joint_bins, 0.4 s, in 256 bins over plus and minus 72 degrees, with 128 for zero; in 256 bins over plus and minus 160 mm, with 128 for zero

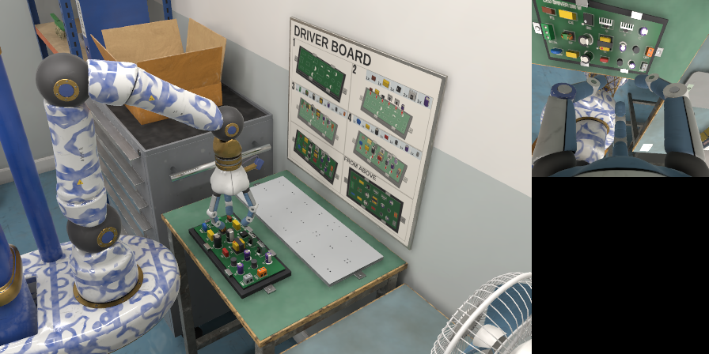R joints -24 -4 -26 126 -3 58 99, 365 -19 162, -1 -1 -100, -16 -99 1, 47, tips 0 -31 147, 28 16 147, -27 16 147. Torso joints 468. Base. Camera 92 -901 879, 32 77 -55, 92 -38 -1

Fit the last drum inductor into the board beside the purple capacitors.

done
